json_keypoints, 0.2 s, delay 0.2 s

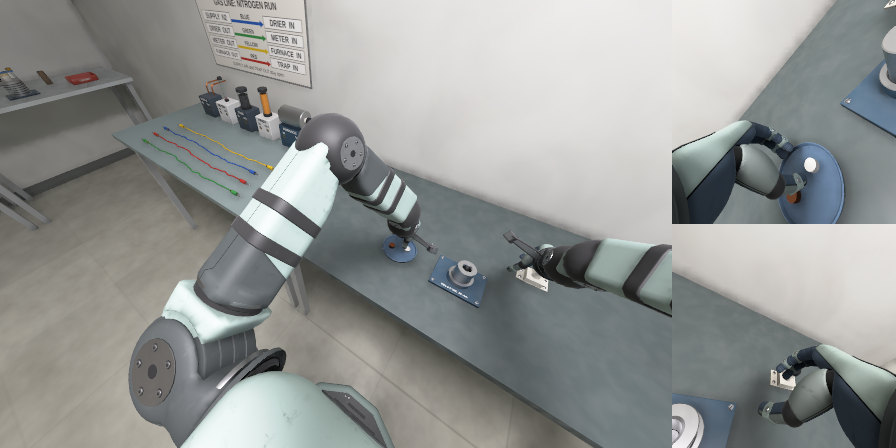R 625 -153 129, 18 21 -96, 90 -44 7, 42, tips 13 12 104, 20 66 105, 6 66 105, -8 34 55. L 596 111 51, 3 -3 -100, -100 -6 -2, 30, tips 13 -18 104, 20 -60 105, 5 -60 105, -9 -34 55. Camera 119 46 610, 54 39 -75, 58 -81 0
{"right": {"points": [603.3, -178.6, 243.8, 597.2, -139.2, 126.5, 652.3, -166.3, 130.6], "thumb": [12.6, 12.1, 104.2], "index": [20.0, 66.2, 105.5], "middle": [5.8, 66.5, 105.0], "ring": [-8.3, 33.7, 55.2]}, "left": {"points": [592.6, 114.6, 171.3, 570.8, 109.6, 50.8, 620.6, 112.8, 52.0], "thumb": [12.7, -18.0, 104.4], "index": [19.8, -60.5, 105.2], "middle": [5.4, -60.5, 104.9], "ring": [-8.8, -33.7, 55.3]}}

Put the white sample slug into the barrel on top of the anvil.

{"right": {"points": [609.4, -227.4, 239.2, 621.7, -175.1, 127.5, 668.5, -215.2, 130.9], "thumb": [12.7, 11.9, 104.2], "index": [20.0, 66.4, 105.4], "middle": [5.8, 66.5, 104.9], "ring": [-8.3, 33.8, 54.9]}, "left": {"points": [592.9, 114.1, 171.0, 571.1, 109.1, 50.5, 621.0, 112.3, 51.7], "thumb": [12.8, -18.1, 104.0], "index": [19.7, -60.3, 105.4], "middle": [5.4, -59.8, 105.2]}}
